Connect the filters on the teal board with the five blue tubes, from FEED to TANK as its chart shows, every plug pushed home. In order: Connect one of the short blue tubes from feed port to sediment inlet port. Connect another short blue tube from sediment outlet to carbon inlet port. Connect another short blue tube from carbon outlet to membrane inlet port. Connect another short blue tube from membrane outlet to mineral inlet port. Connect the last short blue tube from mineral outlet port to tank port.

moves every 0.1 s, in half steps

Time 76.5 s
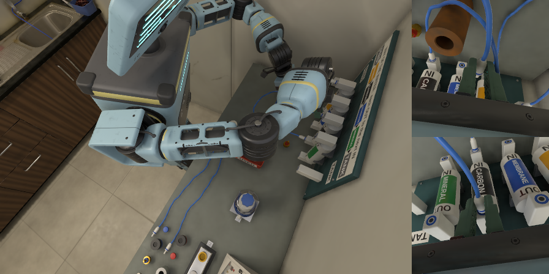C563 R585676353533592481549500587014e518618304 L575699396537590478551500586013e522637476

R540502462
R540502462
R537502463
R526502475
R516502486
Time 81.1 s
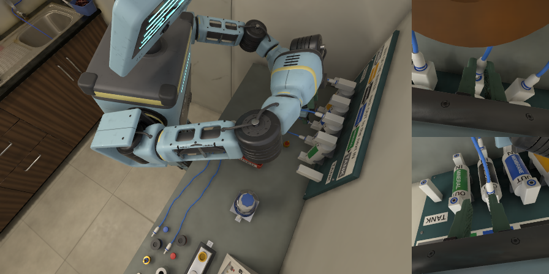C563 R574658354536591479551500586026e516606299 L597724372531593481551500586013e531650438

L513500493
L509500496
L509500496
hold
hold
L514498489
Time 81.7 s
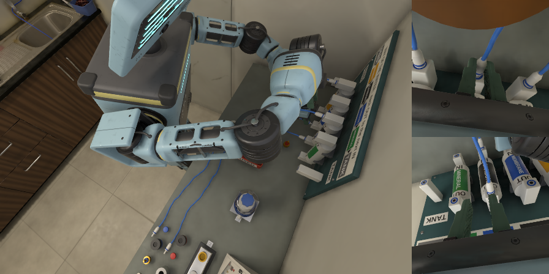C563 R574658354536591478551500586026e516606299 L597724372531593482551500586013e531650436

L521498486
L525496482
L526494480
L529494479497500494500
L533492476
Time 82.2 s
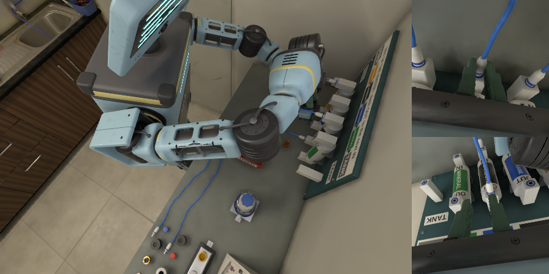C563 R574658355536591478551500586026e516606299 L599724371528595484550500586013e530651431

hold
hold
L515494488
L510494494
L503496499
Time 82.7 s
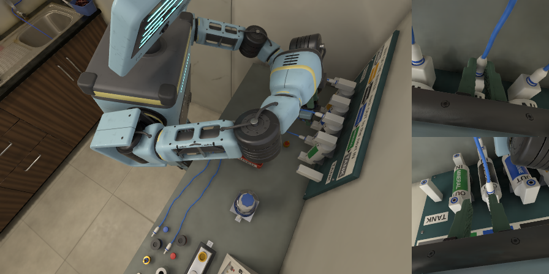C563 R574658354536591478551500586026e516606299 L600724371530594483550499586013e530651431

L497496501
L497496501
L497496501
hold
hold
L500498500500500500500
